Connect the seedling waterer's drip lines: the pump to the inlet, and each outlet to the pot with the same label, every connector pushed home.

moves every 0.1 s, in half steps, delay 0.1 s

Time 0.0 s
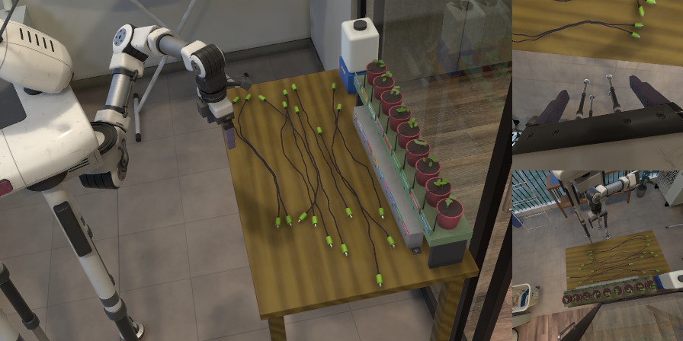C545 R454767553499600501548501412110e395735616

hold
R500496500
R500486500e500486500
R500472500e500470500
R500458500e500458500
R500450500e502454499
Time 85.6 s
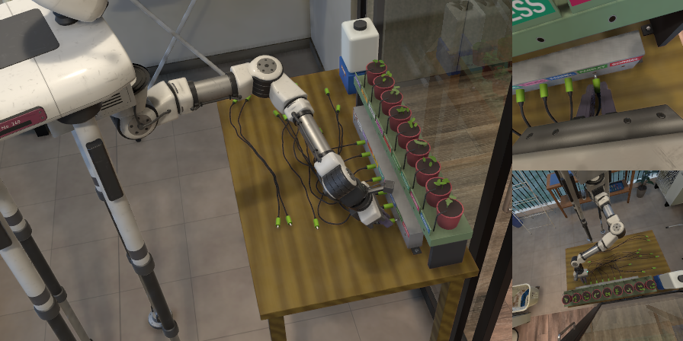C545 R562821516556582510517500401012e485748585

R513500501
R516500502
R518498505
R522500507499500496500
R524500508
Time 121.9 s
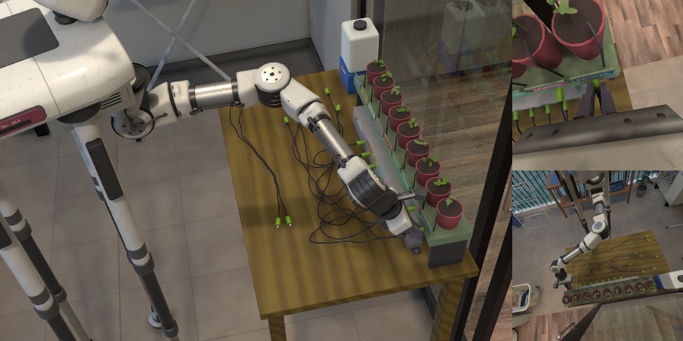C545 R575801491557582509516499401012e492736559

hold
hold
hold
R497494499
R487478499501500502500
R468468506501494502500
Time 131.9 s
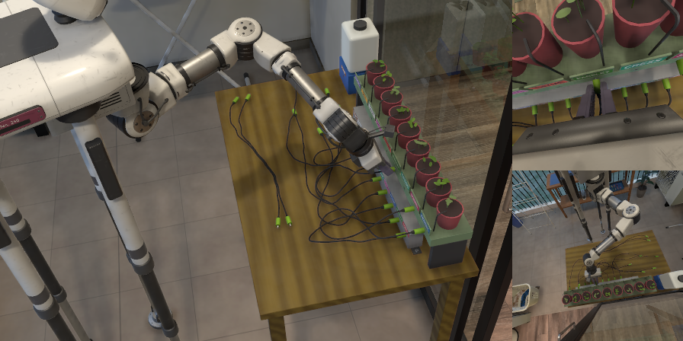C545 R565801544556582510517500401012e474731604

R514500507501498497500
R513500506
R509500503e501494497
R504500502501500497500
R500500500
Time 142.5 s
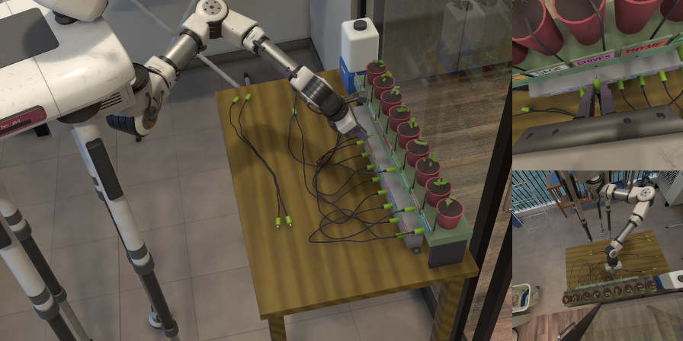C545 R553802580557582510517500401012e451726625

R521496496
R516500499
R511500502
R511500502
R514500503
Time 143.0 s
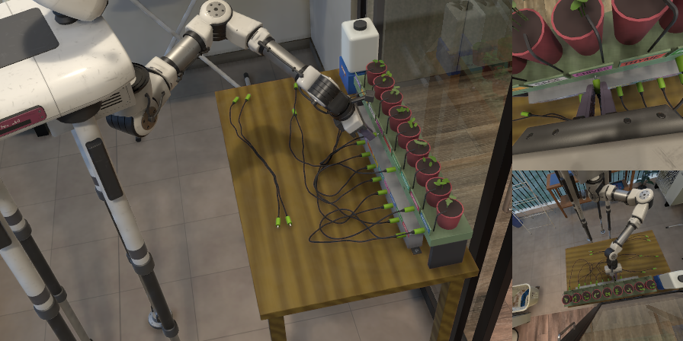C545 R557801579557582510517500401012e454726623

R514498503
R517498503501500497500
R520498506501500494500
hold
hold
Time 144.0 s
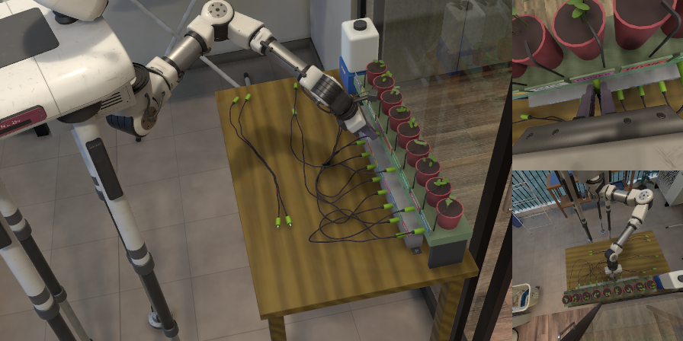C545 R559801580557581510517500401012e455726623

hold
hold
hold
R500500500500500500500
hold
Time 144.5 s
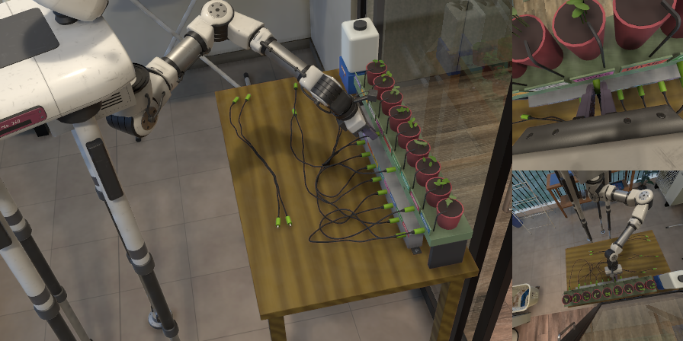C545 R559801580557581510517500401012e455726623

hold
hold
R498500501500500500517
hold
hold
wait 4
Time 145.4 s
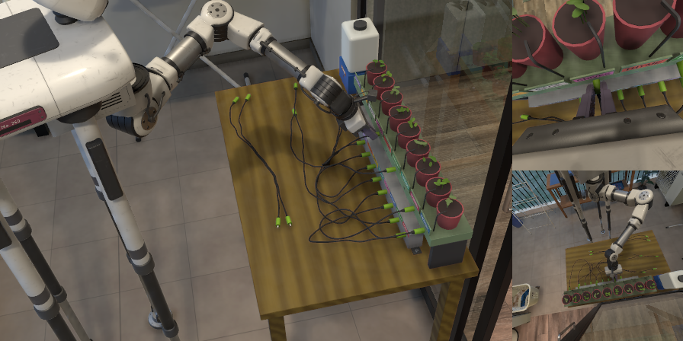C545 R559801580557581510517500401012e455727623

hold
hold
R494490499
R484476498
R464468507500494500500
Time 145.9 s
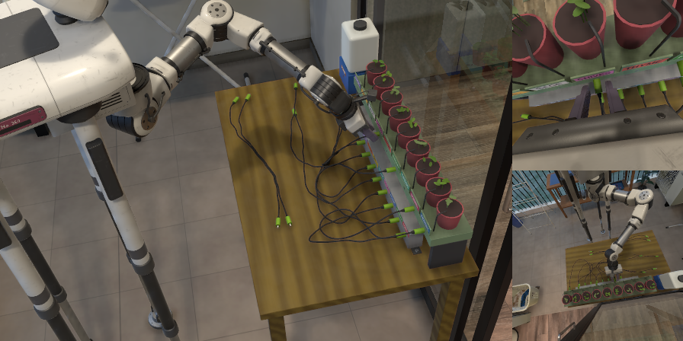C545 R558801580557582510517500401029e454726623

R444472520500484500500e462470518
R435486543500474500500e454472521
R433502566500466500500e452482522
R440514583498462501500e450496526
R448516592498462501500e453502524
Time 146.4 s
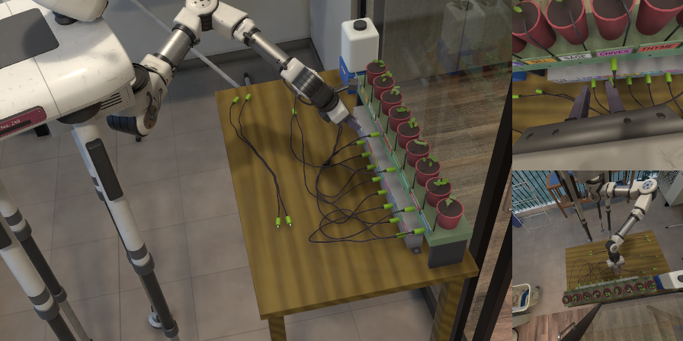C545 R544796588555581520534500406029e444720628

R455518595501462502500e457504521
R456516596501464502500e459502518
R457514595500464500500e461502516
R458514597500462500500e462504515
R458516597500462500500e467506512
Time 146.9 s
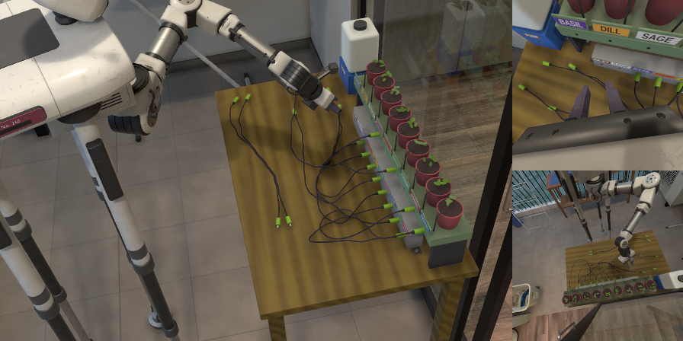C545 R531800613545582536563499423029e432721633

R458514597501462502500e467506512
R458512597501462502500e469506511
R457514598500462500500e471508510
R458518597500464500500e475512509
R459522594500464500500e481514508
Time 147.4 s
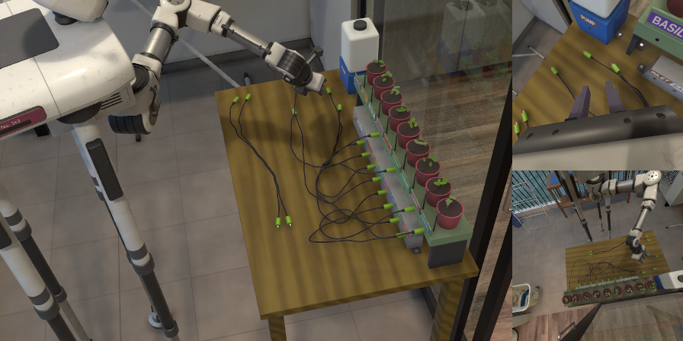C545 R520804639530582549586499449029e424723637

R460530591500462500500e490522507
R460538591501462502500e494526506
R465544581501466502500
R469550566500470500500
R479544548500476500500
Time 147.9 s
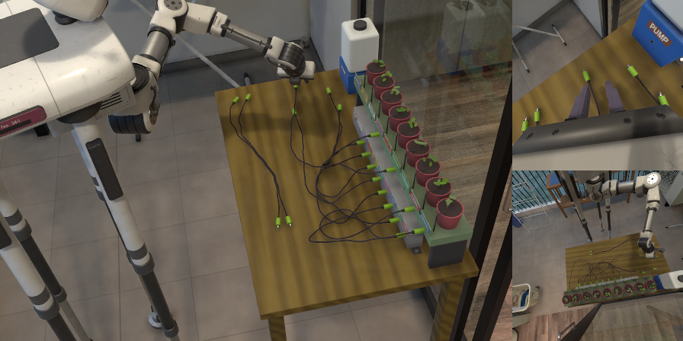C545 R509812663511582556598500480029e421729638

R487534530500482500500
R495520515502490499500
R499508506
hold
hold
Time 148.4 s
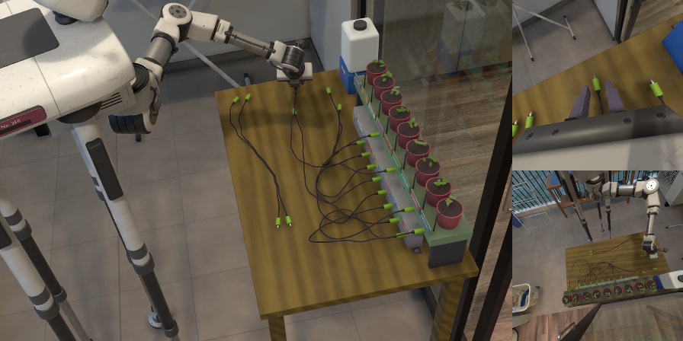C545 R506820671504582557600499494029e422736639

hold
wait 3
R499504503498498501500
R499510506
R498520508501496502500e511506498
R496524512501494502500
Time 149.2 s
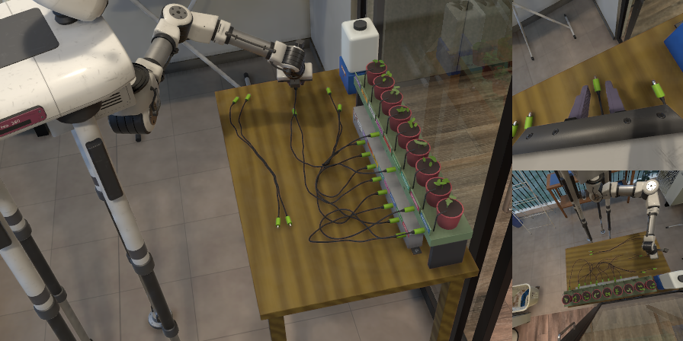C545 R506821671503582557600500495029e422736639

R497522507
R498518504
R500514500
R500510500
R500506500
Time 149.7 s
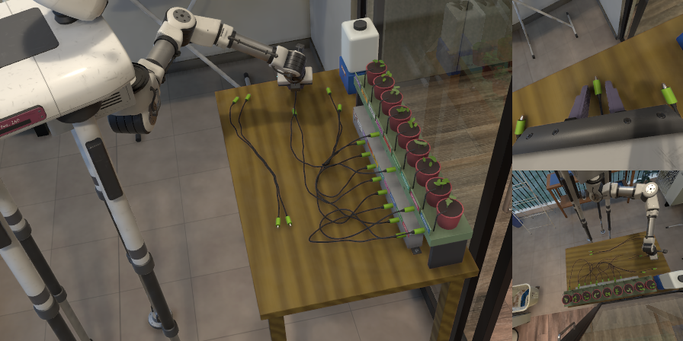C545 R505826673501582557600500498029e424739639

hold
hold
R500500500500500500471
hold
hold
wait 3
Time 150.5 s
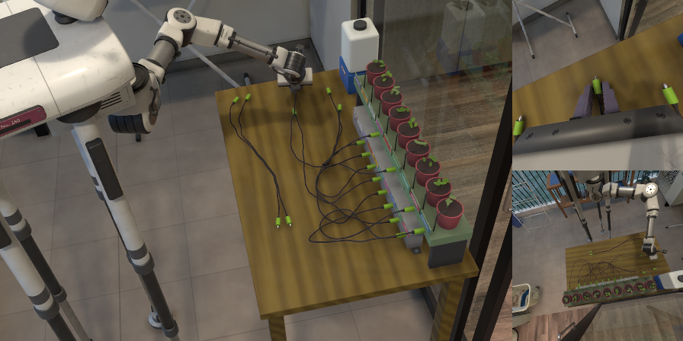C545 R505827673501582557600500498013e424740639

hold
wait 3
R501484497500502500500
R500464493500506500500
R501436487500514500500e475452502
R501414483500520500500e467436500
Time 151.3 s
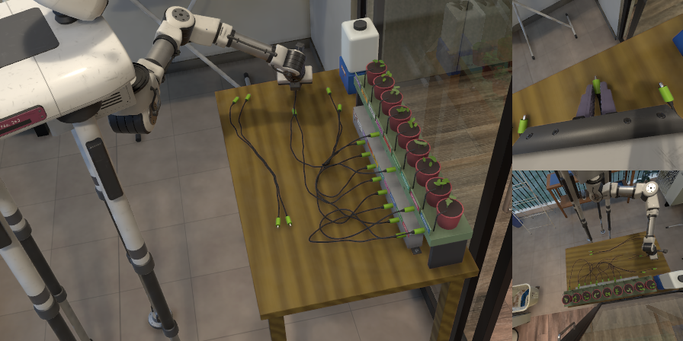C545 R506823672502582557600500496012e423738639

R502402474500526500500e460428498
R503400465500528500500e456432495
R505408446500528500500e461436492
R506422429500528500500e473444489
R507444412500528500500e478476495
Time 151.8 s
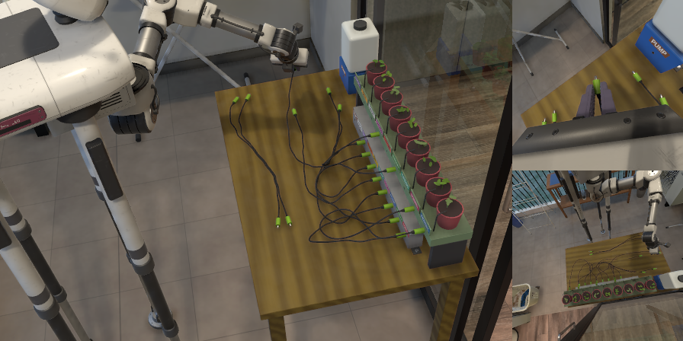C545 R506799663515582555596500473012e413720638

R509464401500528500500e482502502
R509486394497528499500e492506503
R510498391497528499500e504496499
R510502391500528500500e518498498
R508504389500528500500e524498496
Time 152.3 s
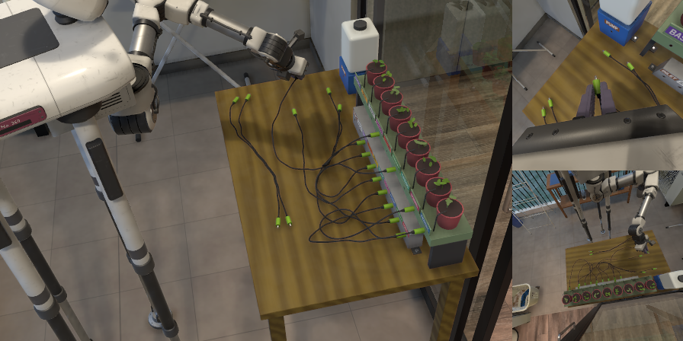C545 R508791637529582549586500449012e410717637

R513504389500530500500e531498496
R517502391500530500500e541496492
R524502391500528500500e552502492
R533500394498528501500e562506488
R544500397498530501500e570504483
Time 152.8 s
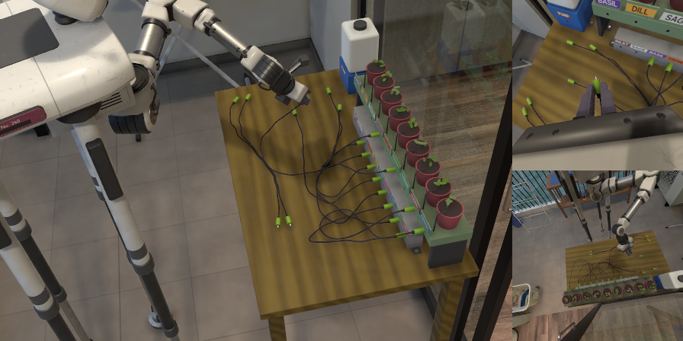C545 R512792608541582540570500428012e420716636

R552498401499530498500e572506479
R560496405499530498500e573510476
R568496410500530500500e577510471
R573498414500530500500e576510467
R578502418500528500500e574512463
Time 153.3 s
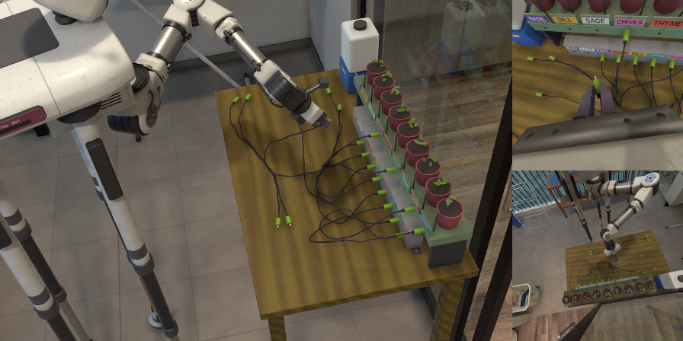C545 R527791582550582527548500412012e439718630

R580512426500528500500e570522464
R582524436500528500500e563530465
R581534456499528498500e552536470
R572540474499524498500e537538480
R551538490499514498500e526530485
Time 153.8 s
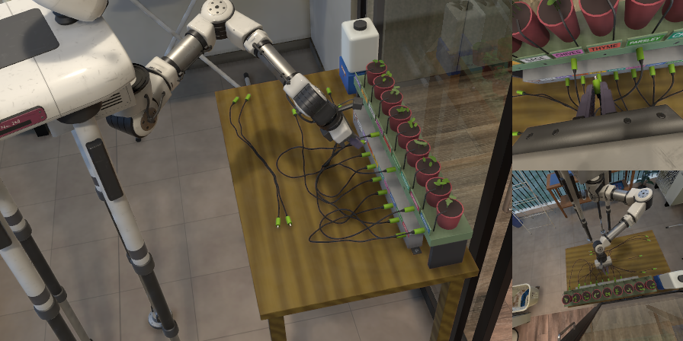C545 R548795563555582514524500403012e458724620

R531532499500506500500
R514518503
hold
hold
R498500501
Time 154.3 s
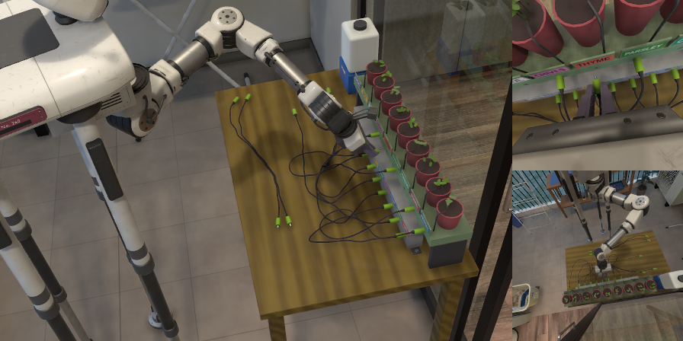C545 R556802562556582510517500401012e462729618

hold
hold
R498500501
hold
hold
hold
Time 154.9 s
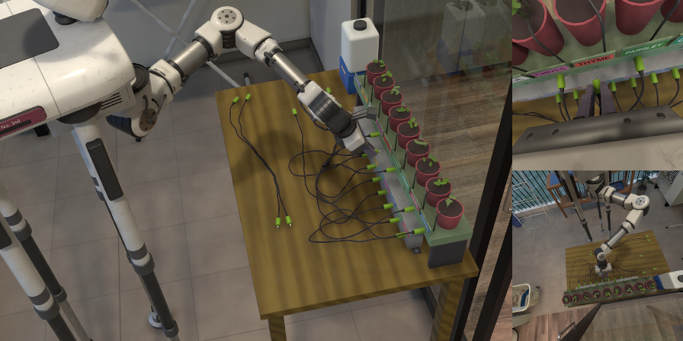C545 R556802563556582510517500401012e462729618

R505500497499500496500
R511500495501500490500
R513500494502500489500
R511500495501500490500
R512500500
R513500501
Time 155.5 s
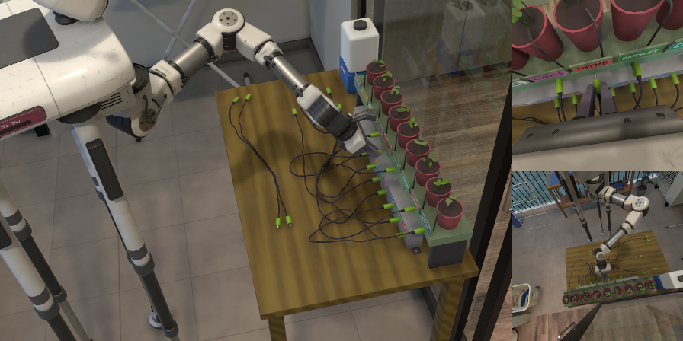C545 R558802561562578510517500401012e462731618

R514500503
R513500501
R512500504502500499500
R517498503
R520500506501500497500
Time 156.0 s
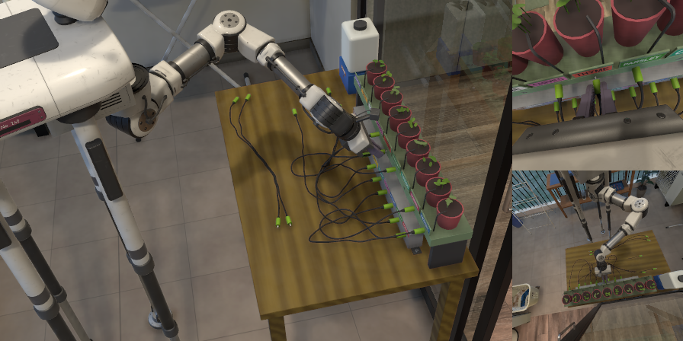C545 R561802562562578510517500401012e463732617

R522498507501498494500
R522498507
R519500507501500494500
R509500503501500497500e500498500
R504500502e498494501
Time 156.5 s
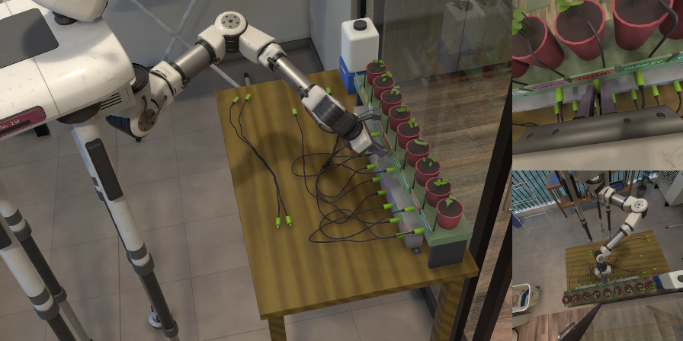C545 R562802562562578511517500401012e464733616

R500500500
R497500499500500500500
hold
hold
R497500499500500500516
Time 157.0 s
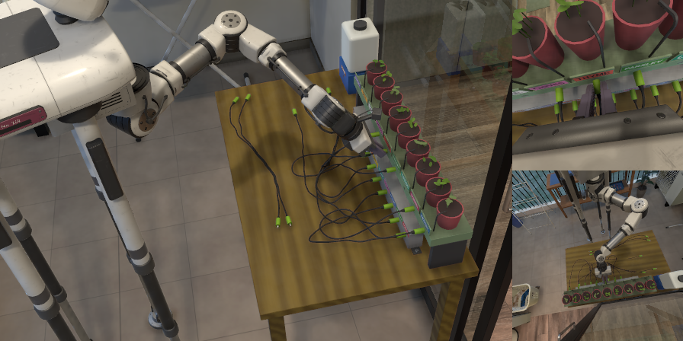C545 R562802562562577511517500401012e464732616

hold
hold
hold
R498496501
R491484501
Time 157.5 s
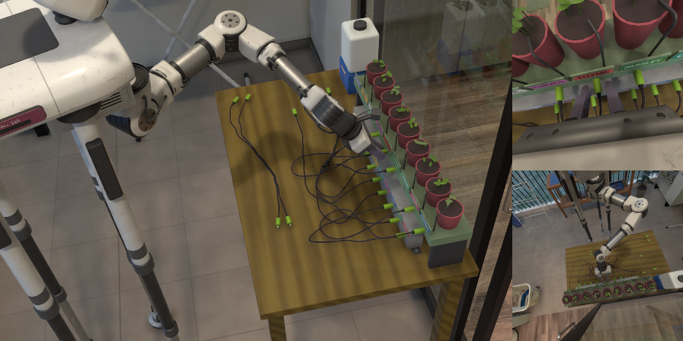C545 R562802562562577511517500402028e463732617

R479470502500498500500
R459468508500488500500
R444476517498478501500e477476515
R437490535498468501500e475478516
R436502552498462501500e473486518
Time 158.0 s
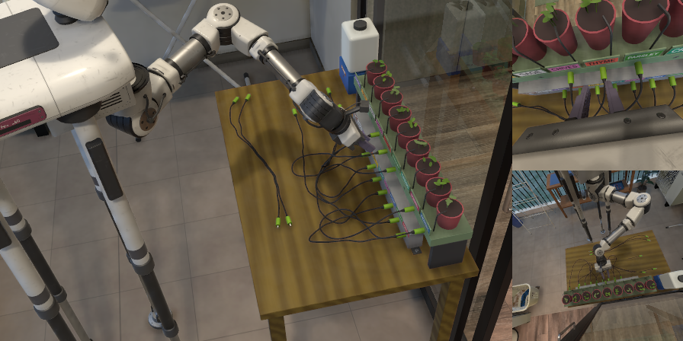C545 R552796565561578517528499404028e459728619

R441514563498462501500e469498523
R449518567499462503500e474506519
R454518571499460503500e476506518
R455516573498460501500e475506516
R455514573498460501500e472504519
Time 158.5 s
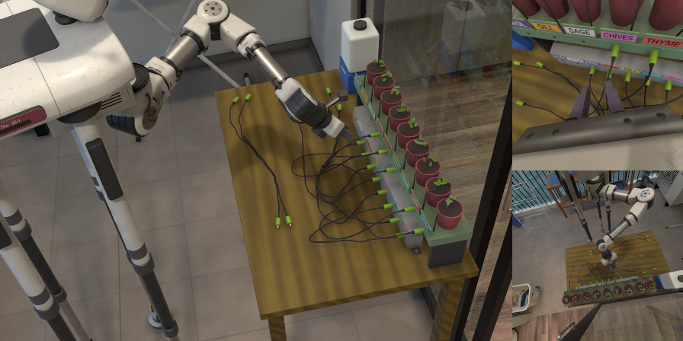C545 R538799582550579536560498420028e452727625

R455514573498460501500e472506519
R457514574499462503500e472506519
R457514574498462504500e472506516
R456514575497460502500e469510518
R455512573498460501500e469506515
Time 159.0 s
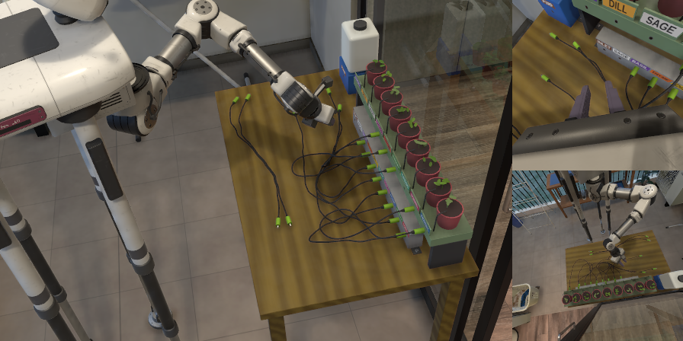C545 R526803601533580549584498446028e444728630

R456514572499460503500e473506513
R457516574499462503500e471510514
R458520571498462501500e471512514
R458524571498460501500
R459534568498460501500
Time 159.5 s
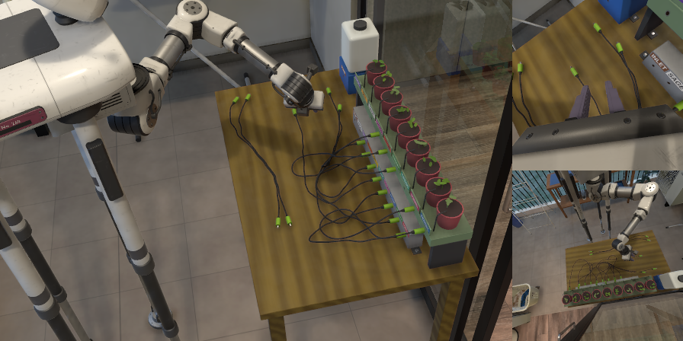C545 R514807621513581557598498480028e436731634

R461540564499462503500
R465544556499464503500e490528507
R472544545498468501500e495522503
R481536529500478500500e497520502
R488526518500486500500
